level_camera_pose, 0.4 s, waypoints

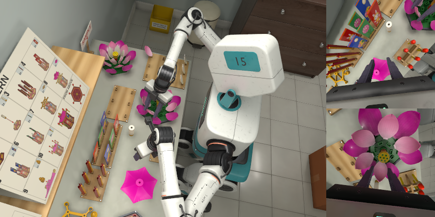R 86 1199 644, -17 96 -20, 76 -1 -65, 50. L 47 1118 392, -24 97 7, 81 16 57, 46. Base. Camera 1265, 11 87 48, 99 -12 0
R522800411483596480576499435050 L512779348476597507581516557046 B500500500

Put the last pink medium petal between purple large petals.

R522798411483596480576500435065
